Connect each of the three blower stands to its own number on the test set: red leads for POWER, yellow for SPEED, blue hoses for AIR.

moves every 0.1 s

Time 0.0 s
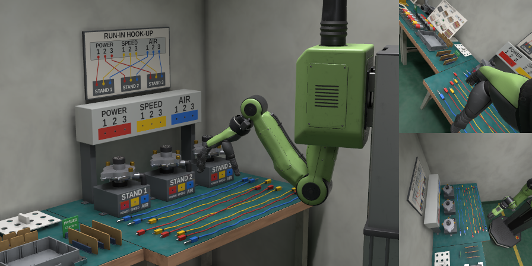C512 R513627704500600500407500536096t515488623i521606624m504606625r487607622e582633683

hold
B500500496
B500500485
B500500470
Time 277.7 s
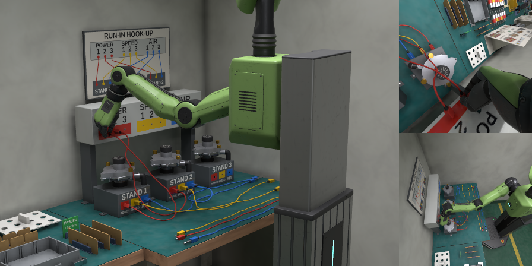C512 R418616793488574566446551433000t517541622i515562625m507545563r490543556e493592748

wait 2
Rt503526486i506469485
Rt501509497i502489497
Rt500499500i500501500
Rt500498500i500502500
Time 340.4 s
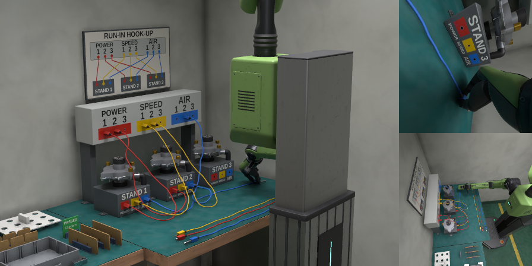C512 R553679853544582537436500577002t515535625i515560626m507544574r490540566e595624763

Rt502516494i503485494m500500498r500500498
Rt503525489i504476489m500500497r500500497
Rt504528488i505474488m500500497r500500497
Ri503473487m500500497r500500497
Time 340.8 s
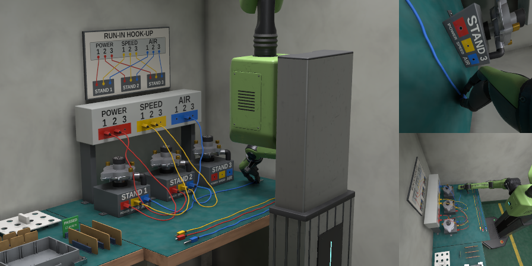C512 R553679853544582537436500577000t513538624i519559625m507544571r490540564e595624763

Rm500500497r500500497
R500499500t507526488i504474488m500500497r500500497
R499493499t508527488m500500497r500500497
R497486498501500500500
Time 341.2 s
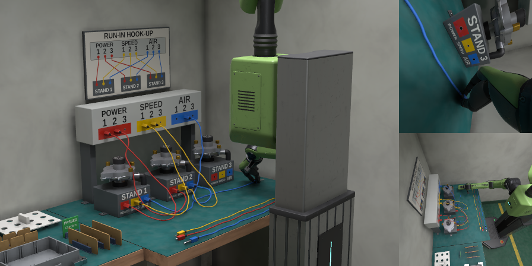C512 R553678853544582537436500577000t512537624i516559625m507544568r490540560e595623763

R495476497502500499500t508526488m500500497r500501497
R494466496502500497500
R492456495502498492500m500500497
R491449495502495486500m500501498r500501499
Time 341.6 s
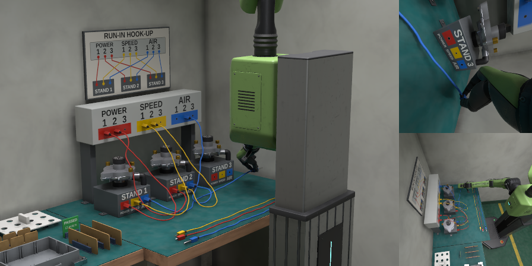C512 R551667852547579539436500577000t514537624i516559625m507544565r490541557e598621765

R490446494500492481500
R491447493498490477500
R491450493495489476500r500502499
R492452493494489477500
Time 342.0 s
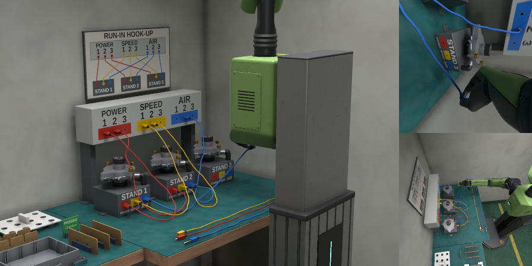C512 R547640849564560547429524566000t515537624i516559625m507545563r490542556e592619770

R491452491494487479500
R489452487496485481500
R486453483501482484500
R483457481506479487500
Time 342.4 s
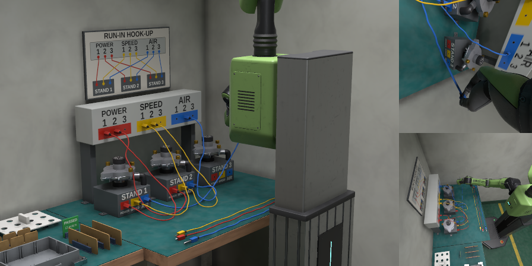C512 R542619843566543561426548547000t516537624i516559625m507545563r490544555e584617775

R479466482508477490500
R477477484509476491500
R476484488508476489500
R476488491506478486500
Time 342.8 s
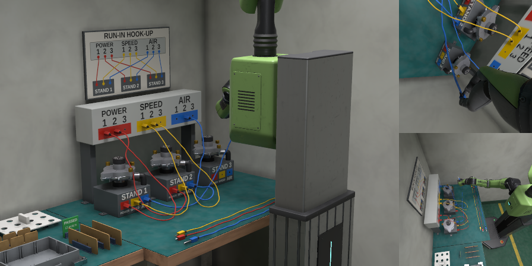C512 R531606837544524586421555526000t517537624i516559625m507545563r490544555e584619772

R477493494503481484500
R479497496500483481500
R482503497494487479500
R484509497488490479500
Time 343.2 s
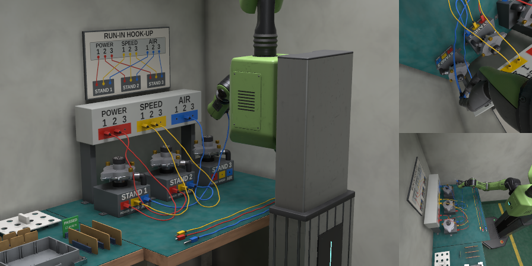C512 R523604835527514595432573508000t517537624i516559625m507545563r490544555e573623770

R480512499484491481500
R474512501481491483500
R465511508479491486500t503525489i505473487
R457511516481490489500
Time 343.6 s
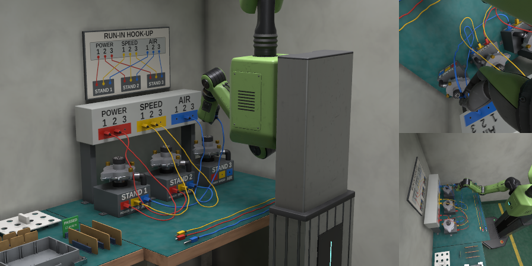C512 R510611836519535592458587475000t517537624i516559625m507545563r490544555e551620771

R455511522486488492500
R458511526492487495500
R464509526497490499500
R471506522499495502500
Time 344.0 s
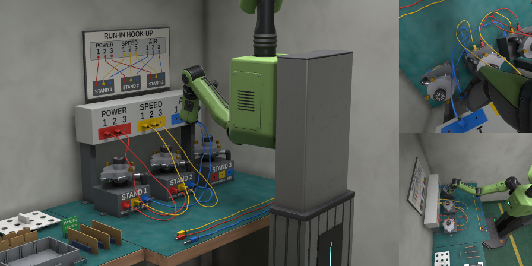C512 R493615845508547588471586457000t517537624i516559625m507545563r490544555e534609774

R480503517500498503500
R486501511501499502500
R493500506
Rt501525489
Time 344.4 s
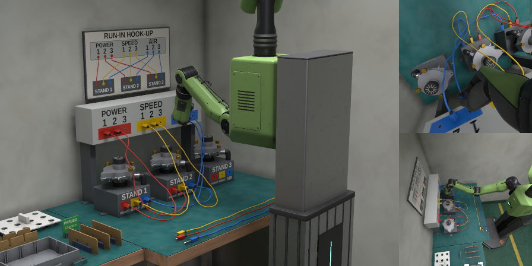C512 R485617852504548588471585455000t517537624i516559625m507545563r490544555e530604776

hold
hold
hold
R500500500500500500500
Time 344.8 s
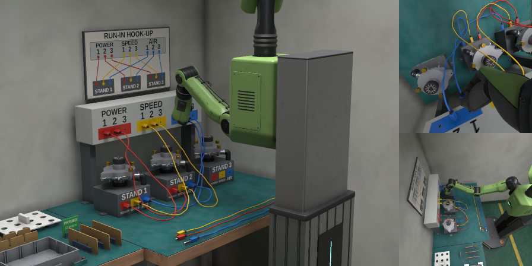C512 R485617852504547588470585456000t516537624i516559625m507545563r490544555e530604776

hold
hold
hold
hold
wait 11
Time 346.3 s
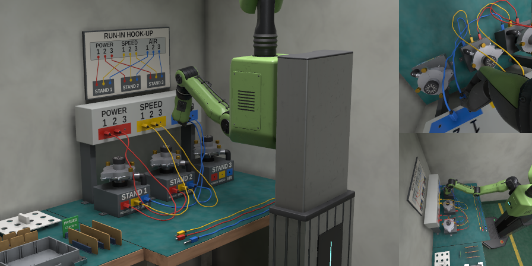C512 R485617852504547588470585456000t516537624i516559625m507545563r490544555e530604776

hold
hold
hold
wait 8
Rt502525489i506472486
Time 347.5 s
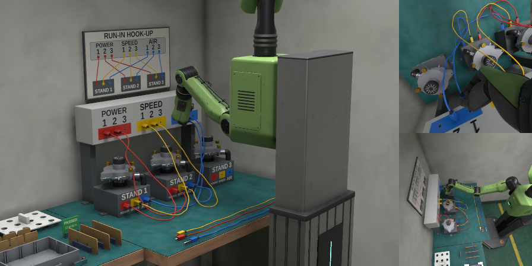C512 R485617852504547588470585456000t515537624i516559625m507545563r490544555e530604776

hold
hold
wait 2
R499499500
R497498501
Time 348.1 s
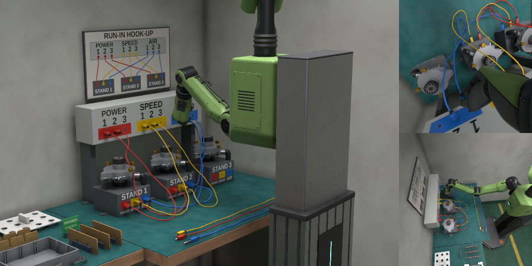C512 R485617852504547588470585456000t515537624i516559625m507545563r490544555e530604776

R496498502500500501500
R496499503
R496500503
R497500503
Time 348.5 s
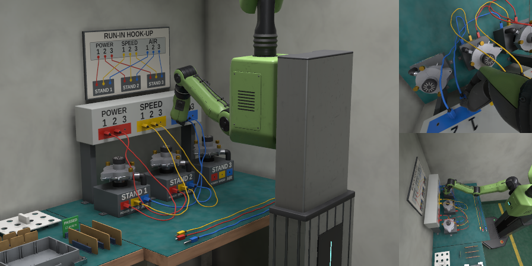C512 R483616853503548588470584455000t515537624i516559625m507545563r490544555e529603776

R498499502500500500500
R499499501
hold
hold
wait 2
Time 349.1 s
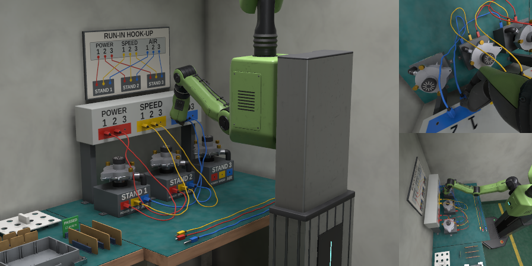C512 R482616854503548588469584455000t514537624i516559625m507545563r490544555e529602776

R497500502
R495500505499500501500t505534482i508464479
R494499506t505536481i508462477
R493499506t505536480
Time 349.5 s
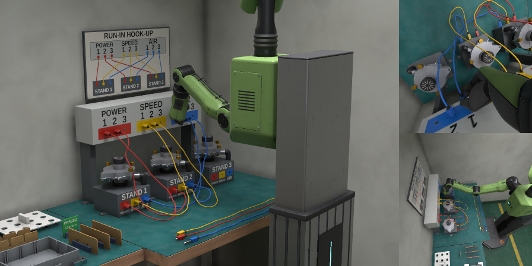C512 R481616855503549587469584455000t515538624i516559625m507545563r490544555e527600777

R492499507500500501500i508462476
R492499507500500501500
R493498506
R493498507
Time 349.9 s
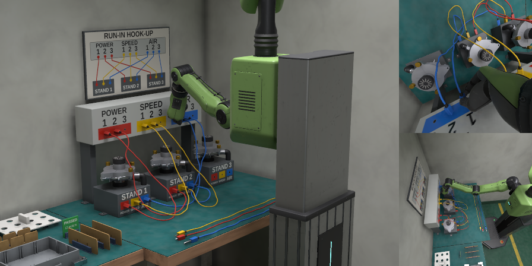C512 R480616856503550587468583454000t516539623i516559625m507545563r490544555e526597778

R493498507
R493498507501499501500t503534482
R492498508t504536480i507461478
R492499508
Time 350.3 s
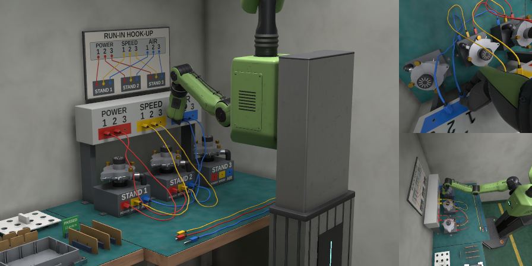C512 R479616857503550587468583453000t517539623i517560625m507545563r490544555e525595778

R493498507501500501500
hold
R495499504
R494499505501500501500
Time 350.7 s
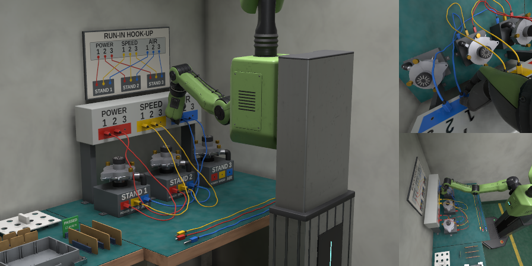C512 R478616858502550586468582453000t517540623i517561625m507545563r490544555e524594779

R494499505
hold
R496500503
R498500502
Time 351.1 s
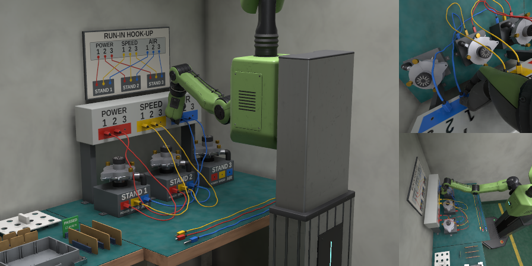C512 R478616858503550586468582453000t517540623i517561625m507545563r490544555e524594779

R499501500
R500501499501500500500
hold
hold
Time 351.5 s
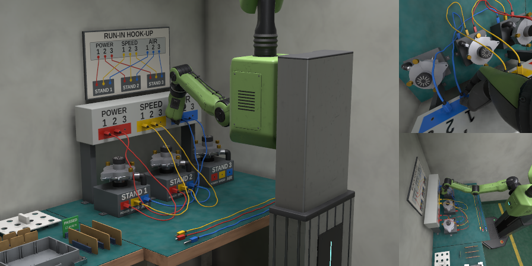C512 R478616858502549587468583454000t516539623i517560625m507545563r490544555e525595778

Rt503528486i505469485
Rt501510496i502489496
Rt500499500i500501500
Rt500498500i499502500
R500500500t500498500i499503500
Rt500497500i500503500
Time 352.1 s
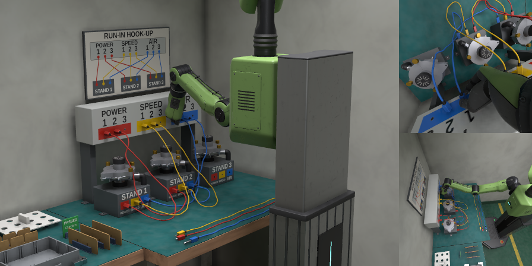C512 R478616858502549587468583454003t516536624i516564626m507545563r490544555e525596778

Ri500503500
Rt500495500i500501500m500499503r500499502
R500500499t499496500i499499500m500499506r500499505
R500497495t499496501m500498507r500499505
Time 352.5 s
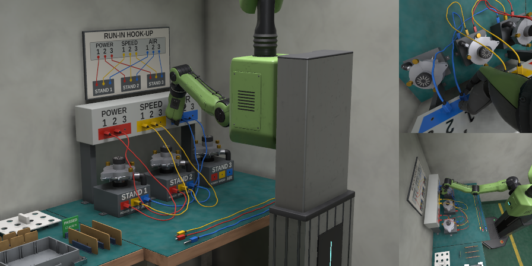C512 R478616858502549587468583454008t516531624i515565626m507544568r490542559e525596778

R501494489499500500500m500498504r500499505
R504488481m499499504r500499505
R509484476499502501500r500499504
R516480473501509505500r500499503
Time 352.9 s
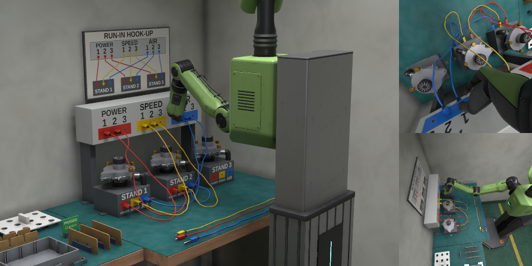C512 R481610849504550587465582455009t515529625i515565626m506542572r490541565e526600776

R523479474504516510500m500501502
R529484477508517514500
R532490479512516516500
R534498480516513517500
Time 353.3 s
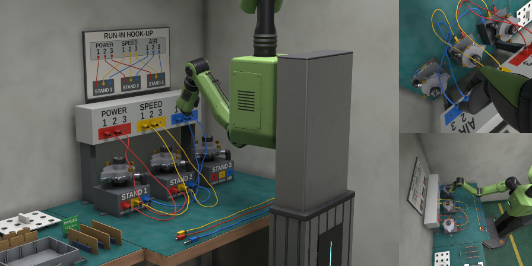C512 R493604839515540591439576477010t515529625i515565626m506543574r490541566e536612773

R534504481517510518500
R531509482514511520500
R528512484508513522500
R525515486502515521500
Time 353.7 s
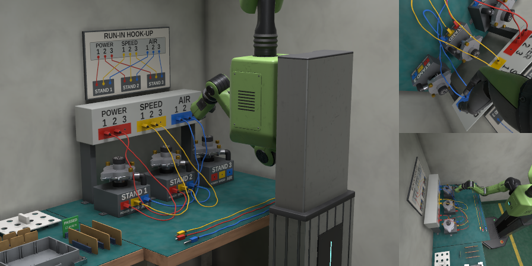C512 R507608831522530593416554502010t515529625i515565626m506543574r490541566e559626766

R523517487497515518500
R522520488494514511500
R521521489493511505500
R516518491494507501500
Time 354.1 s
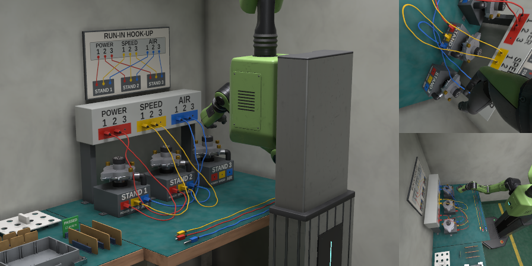C512 R517617826533542585411542514010t515529625i515565626m506543574r490541566e573629763

R510513494497504499500
R505506497
hold
R500500500
hold
B500500499
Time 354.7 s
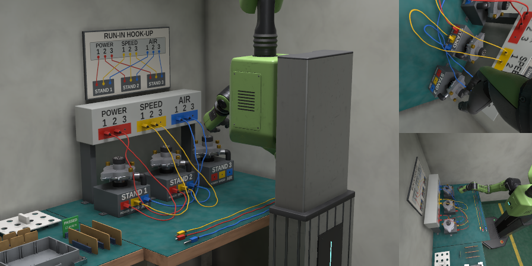C512 R519619825535543583411543515010t515529625i515565626m506543574r490541566e576629762

B500500492
B500500477
B500500461
R502500500 B500500448
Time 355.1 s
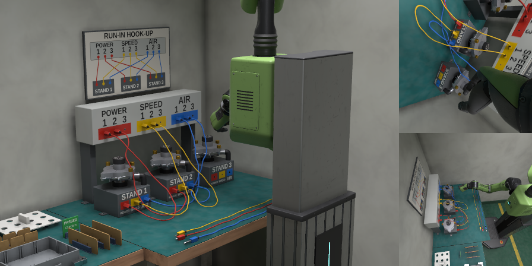C512 R526619826539543581412543519010t515529625i515565626m506543574r490541566e582629761

B500500439
B500500433
B500500431
B500500433
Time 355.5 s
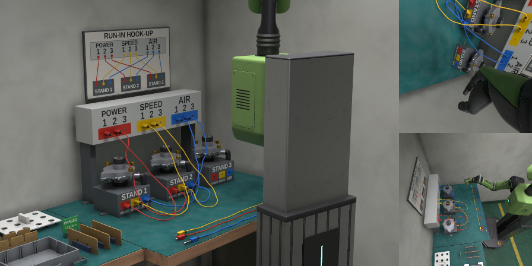C512 R561619829556543571418543538010t515529625i515565626m506543574r490541566e599629753

B500500439
B500500449
B500500462
B500500477
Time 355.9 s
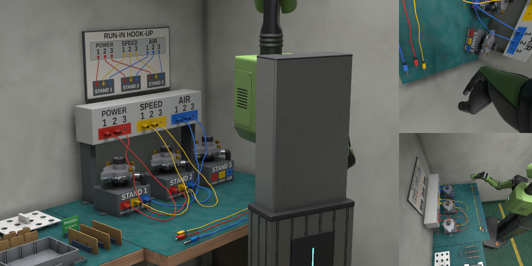C512 R586619826566543561425543551010t515529625i515565626m506543574r490541566e612629745

R499500500
R498500500499500500500
hold
hold
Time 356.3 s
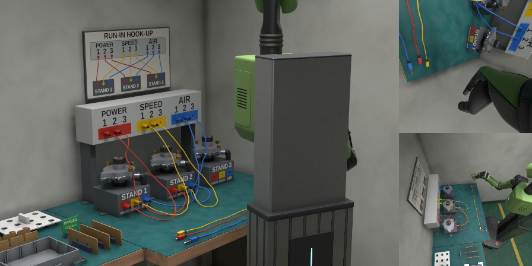C512 R588619825567543560426544551010t515529625i515565626m506543574r490541566e612629745

hold
R502505498
R503512496500501502500
R504519494501503505500
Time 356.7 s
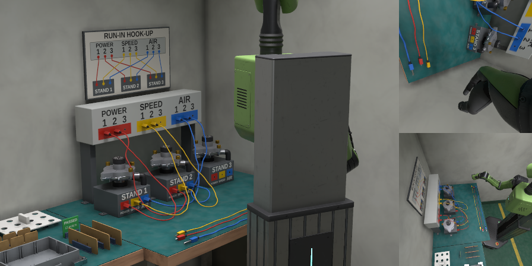C512 R588622824567544559426543552010t515529625i515565626m506543574r490541566e614629743

R505525493503505509500
R507532491504506513500
R508537490505507517500
R509540489504507519500
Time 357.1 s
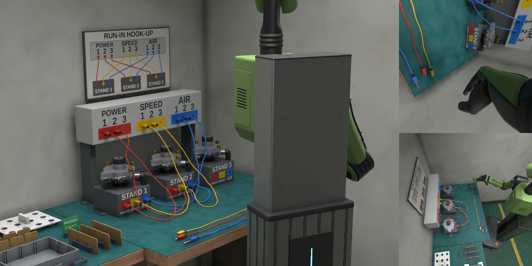C512 R591636821563553556425526561010t515529625i515565626m506543574r490541566e625629732

R509542488503506520500
R508544489502505521500
R508545490500504520500
R507542491498502513500
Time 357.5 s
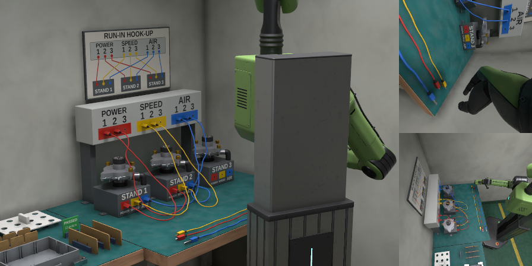C512 R595656816549570552426501567010t515529625i515565626m506543574r490541566e637625720

R504536493497500506500
R501526496
R500516498
R500509498499500500500
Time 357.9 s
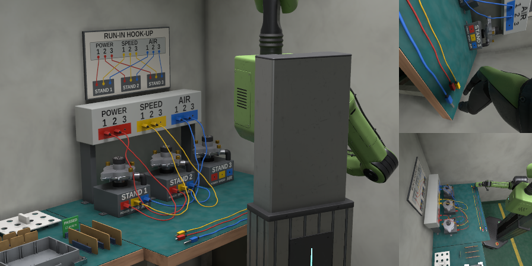C512 R596668814545574550426499567010t515529625i515565626m506543574r490541566e636626716

hold
R500500500
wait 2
R500502501
R500506501
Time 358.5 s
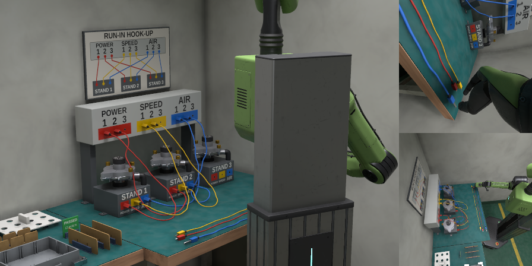C512 R596669814545574550426500567010t515529625i515565626m506543574r490541566e636627715

R501511503
R501516504500499500500
R501517504
R502516504500500501500
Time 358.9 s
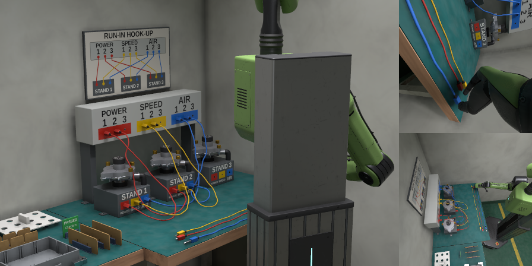C512 R597675816545574550426500567010t515529625i515565626m506543574r490541566e633629715

R502513503
R501508501
R500504500
hold
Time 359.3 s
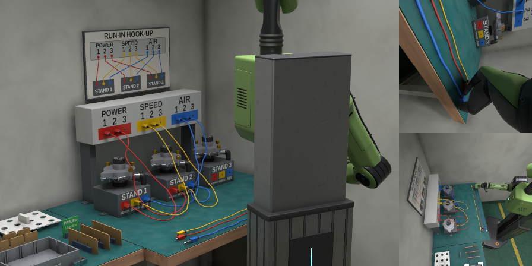C512 R597679817544575550426499567010t515529625i515564626m506543574r490541566e631630715

hold
Rt500506500i501494500
hold
Rt500506500i501494500
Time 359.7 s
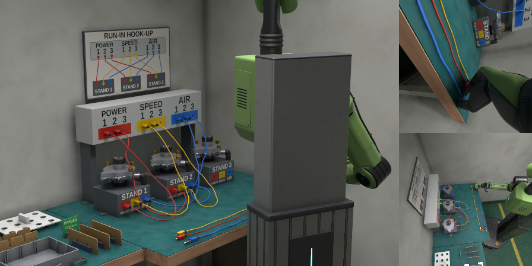C512 R597679816544575550426499567003t515533625i516560626m506543574r490541566e631630715

Ri501494500
Rt501510496i502490496m500500499r500500499
Rt502521492i503480491m500500497r500500497
Rt503525489i504477489
